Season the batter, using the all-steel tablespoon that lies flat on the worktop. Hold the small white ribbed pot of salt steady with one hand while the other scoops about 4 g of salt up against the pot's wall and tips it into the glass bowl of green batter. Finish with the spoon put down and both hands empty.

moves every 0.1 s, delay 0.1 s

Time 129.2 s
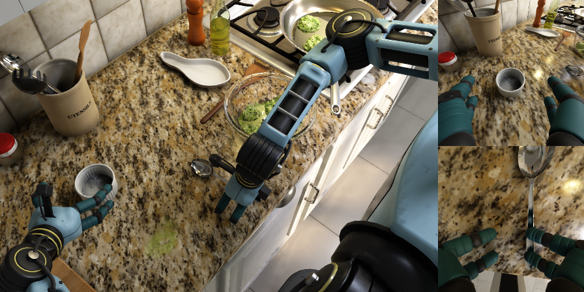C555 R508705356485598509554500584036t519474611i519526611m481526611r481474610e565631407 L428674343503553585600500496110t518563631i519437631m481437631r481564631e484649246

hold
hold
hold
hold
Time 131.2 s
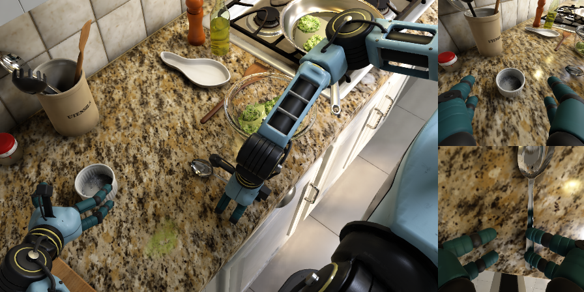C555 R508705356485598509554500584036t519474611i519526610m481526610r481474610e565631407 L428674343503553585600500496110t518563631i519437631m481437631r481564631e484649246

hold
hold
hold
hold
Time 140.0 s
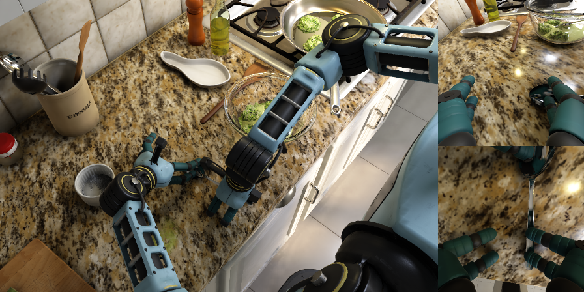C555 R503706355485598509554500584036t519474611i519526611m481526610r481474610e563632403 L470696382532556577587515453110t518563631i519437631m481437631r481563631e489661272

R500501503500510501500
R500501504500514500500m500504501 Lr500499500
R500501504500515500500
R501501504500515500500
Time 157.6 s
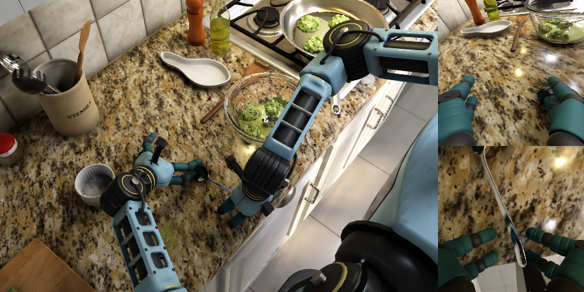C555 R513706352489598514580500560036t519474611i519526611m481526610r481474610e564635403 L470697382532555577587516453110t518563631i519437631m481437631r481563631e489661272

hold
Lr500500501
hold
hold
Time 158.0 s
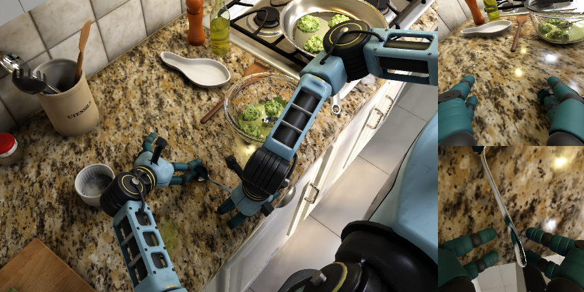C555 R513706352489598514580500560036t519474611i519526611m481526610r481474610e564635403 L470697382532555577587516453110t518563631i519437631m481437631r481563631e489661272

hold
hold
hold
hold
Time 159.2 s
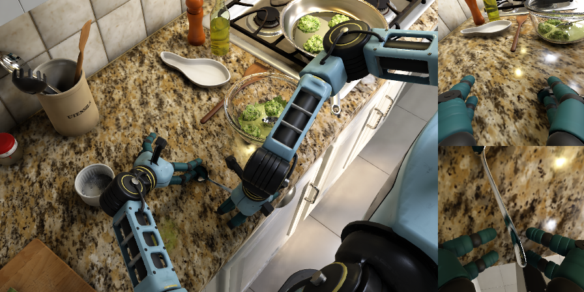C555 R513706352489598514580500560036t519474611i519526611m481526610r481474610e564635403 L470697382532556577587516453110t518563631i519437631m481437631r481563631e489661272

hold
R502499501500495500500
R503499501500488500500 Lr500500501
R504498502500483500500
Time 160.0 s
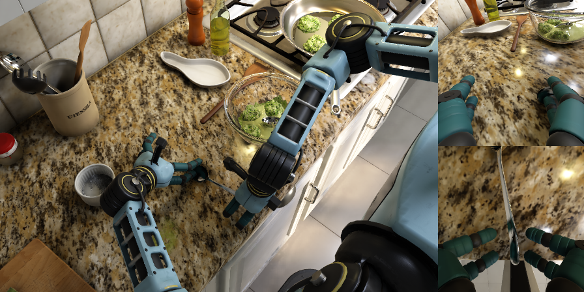C555 R514703353486598511564500577036t519474611i519526611m481526610r481474610e566632406 L470696382532556577587516453110t518563631i519437631m481437631r481563631e489661272

R501480500 L502498499
R501480500 L502497499
R501479499 L502496499
R497476498501500502500 L502495499
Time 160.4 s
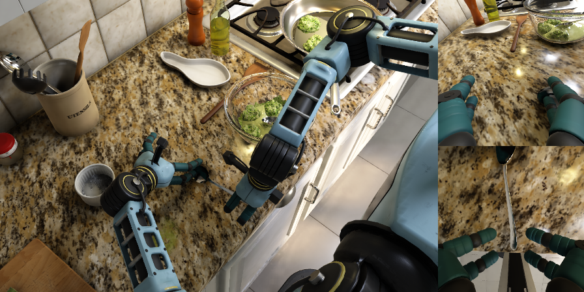C555 R514698353486598511563500577036t519474611i519526611m481526610r481474610e565629407 L471696382531556577586517453110t518563631i519437631m481437631r481563631e489661271

R492471495503499504500 L502494499
R487467492505499506500 L502494499
R484466490506499506500 L502494499
R483465489506499507500 L502490498
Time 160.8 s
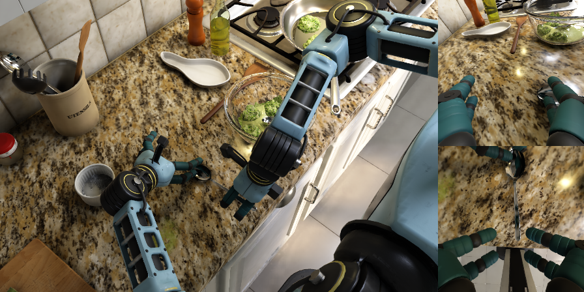C555 R510688351481597515563500578036t519474611i519526611m481526610r481474610e562624406 L471694381531556577586518453110t518563631i519437631m481437631r481563631e488661270

R483466490505498507500 L501483496
R488473492504499506500 L500477495
R494484495 L499474494
L496474489496500501500
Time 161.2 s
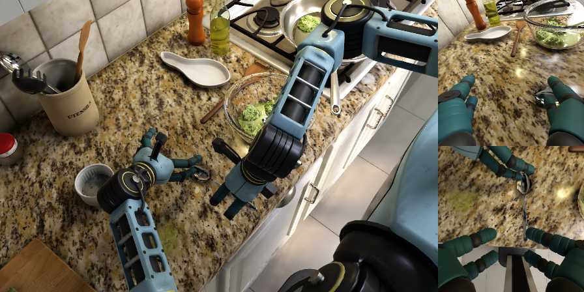C555 R505679348474595520562500579036t519474611i519526611m481526610r481474610e558620403 L470688380531556577586518453110t518563631i519437631m481437631r481563631e487659268

L492475482491500503500e487487493
R501499500 L489475476486500505500
L487475473484500506500
L486475472483500507500
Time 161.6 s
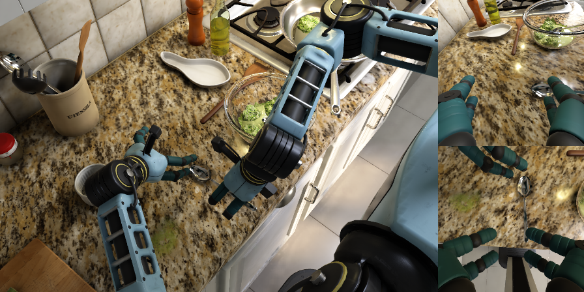C555 R505678348474594520562500579036t519474611i519526611m481526610r481474610e558620402 L466679372527568568586515451110t518563631i519437631m481437631r481563631e482654265

L486476471483501507500
L489481478486501505500
L494489486
hold
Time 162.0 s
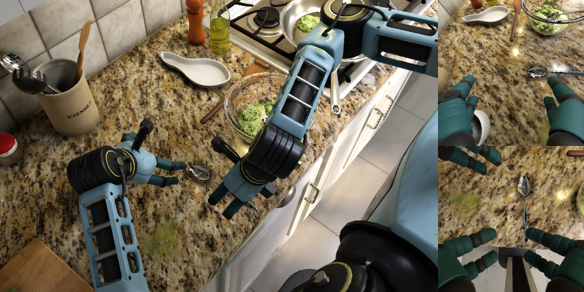C555 R505678348474594520562500579036t519474611i519526611m481526610r481474610e558620402 L462674365524578558585513448110t518563631i519437631m481437631r481563631e477648263

L501498498498500501500
hold
hold
hold
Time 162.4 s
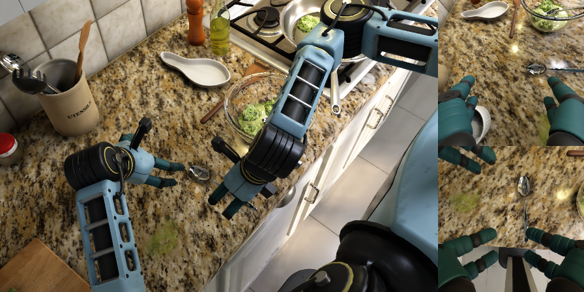C555 R505678348474594520562500579036t519474611i519526611m481526610r481474610e558620402 L462674365523579557584513448110t518563631i519437631m481437631r481563631e477647263

hold
hold
hold
hold
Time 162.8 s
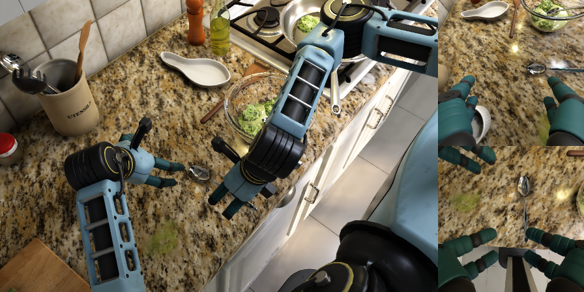C555 R505678348474594520562500579036t519474611i519526611m481526610r481474610e558620402 L462674365523579557584513448110t518563631i519437631m481437631r481563631e477647263

hold
hold
hold
hold
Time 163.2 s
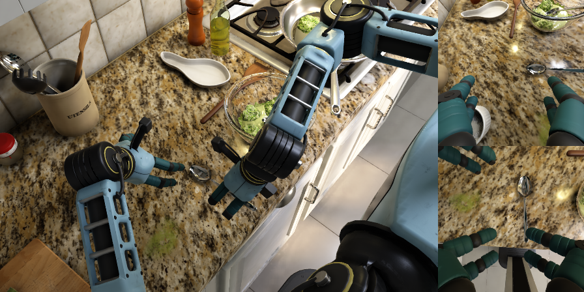C555 R505678348474594520562500579036t519474611i519526611m481526610r481474610e558620402 L462674365523579557584513448110t518563631i519437631m481437631r481563631e477647263

hold
hold
hold
hold
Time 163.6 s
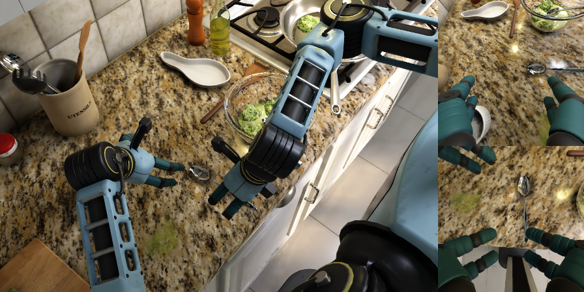C555 R505678348474594520562500579036t519474611i519526611m481526610r481474610e558620402 L462674365523579557584513448110t518563631i519437631m481437631r481563631e477647263

hold
hold
hold
hold
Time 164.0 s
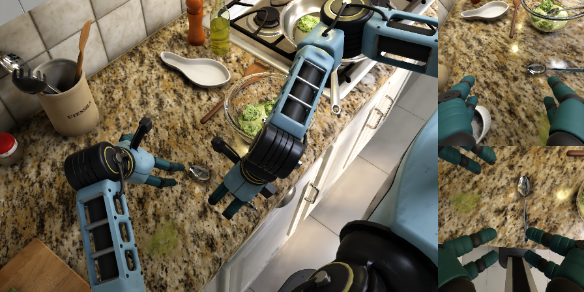C555 R505678348474594520562500579036t519474611i519526611m481526610r481474610e558620402 L462674365523579557584513448110t518563631i519437631m481437631r481563631e477647263

hold
hold
hold
hold
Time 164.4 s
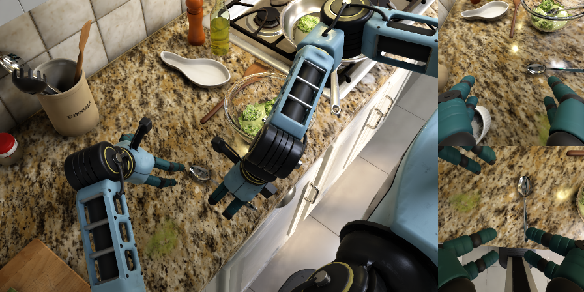C555 R505678348474594520562500579036t519474611i519526611m481526610r481474610e558620402 L462674365523579557584513448110t518563631i519437631m481437631r481563631e477647263

hold
hold
hold
hold
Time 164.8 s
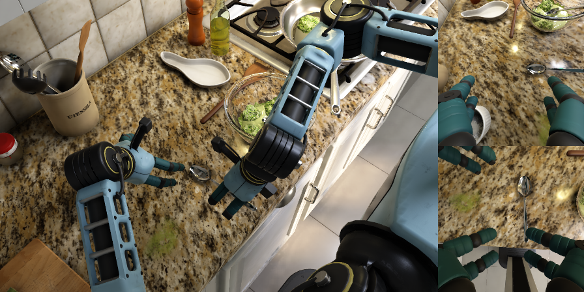C555 R505678348474594520562500579036t519474611i519526611m481526610r481474610e558620402 L462674365523579557584513448110t518563631i519437631m481437631r481563631e477647263

hold
hold
hold
hold
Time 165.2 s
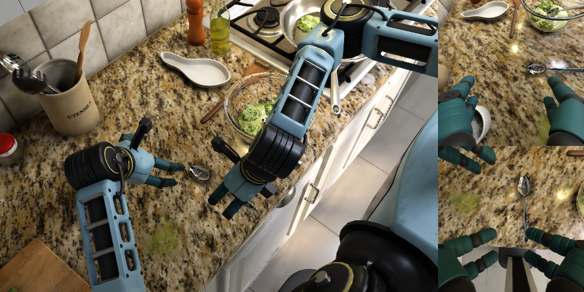C555 R505678348474594520562500579036t519474611i519526611m481526610r481474610e558620402 L462674365523579557584513448110t518563631i519437631m481437631r481563631e477647263

hold
hold
hold
hold
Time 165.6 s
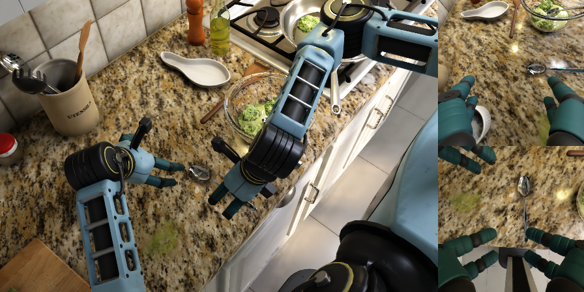C555 R505678348474594520562500579036t519474611i519526611m481526610r481474610e558620402 L462674365523579557584513448110t518563631i519437631m481437631r481563631e477647263

hold
hold
hold
hold
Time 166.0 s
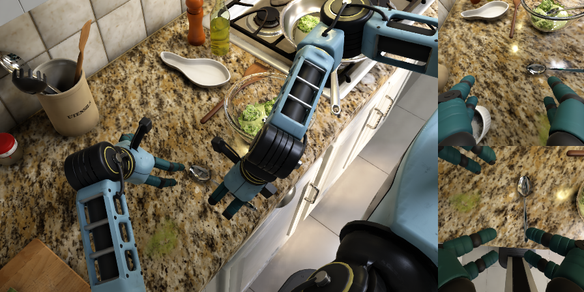C555 R505678348474594520562500579036t519474611i519526611m481526610r481474610e558620402 L462674365523579557584513448110t518563631i519437631m481437631r481563631e477647263

hold
hold
hold
hold
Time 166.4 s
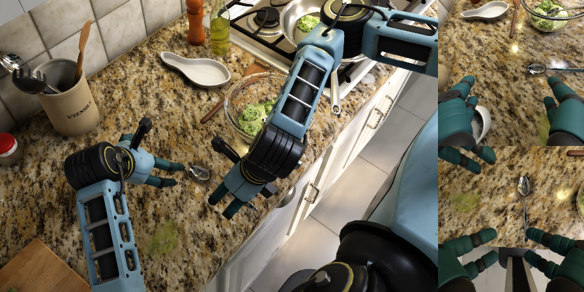C555 R505678348474594520562500579036t519474611i519526611m481526610r481474610e558620402 L462674365523579557584513448110t518563631i519437631m481437631r481563631e477647263

hold
hold
hold
hold
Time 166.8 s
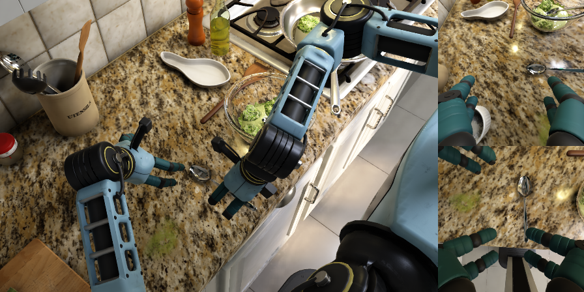C555 R505678348474594520562500579036t519474611i519526611m481526610r481474610e558620402 L462674365523579557584513448110t518563631i519437631m481437631r481563631e477647263

hold
hold
hold
hold
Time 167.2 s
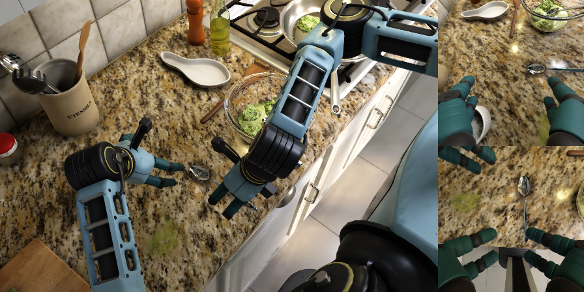C555 R505678348474594520562500579036t519474611i519526611m481526610r481474610e558620402 L462674365523579557584513448110t518563631i519437631m481437631r481563631e477647263

hold
hold
hold
hold
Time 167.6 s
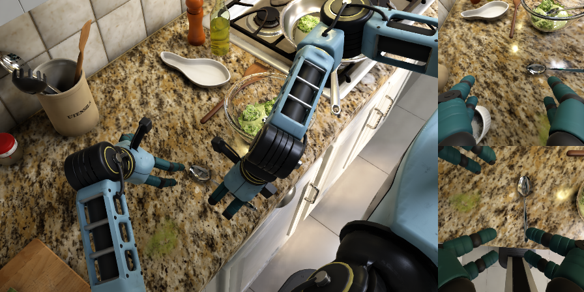C555 R505678348474594520562500579036t519474611i519526611m481526610r481474610e558620402 L462674365523579557584513448110t518563631i519437631m481437631r481563631e477647263

hold
hold
hold
hold
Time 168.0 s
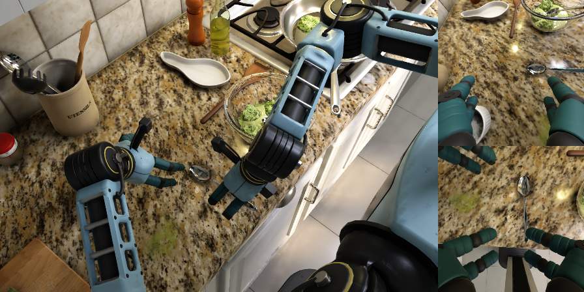C555 R505678348474594520562500579036t519474611i519526611m481526610r481474610e558620402 L462674365523579557584513448110t518563631i519437631m481437631r481563631e477647263

hold
hold
hold
hold
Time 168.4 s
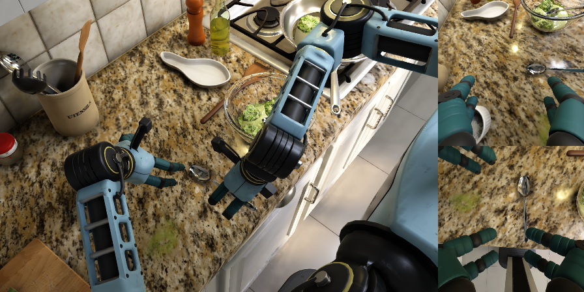C555 R505678348474594520562500579036t519474611i519526611m481526610r481474610e558620402 L462674365523579557584513448110t518563631i519437631m481437631r481563631e477647263

hold
hold
hold
hold
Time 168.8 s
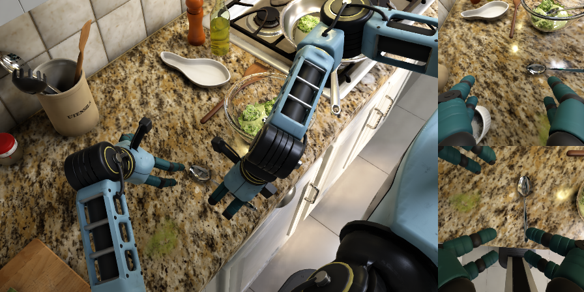C555 R505678348474594520562500579036t519474611i519526611m481526610r481474610e558620402 L462674365523579557584513448110t518563631i519437631m481437631r481563631e477647263

hold
hold
hold
hold
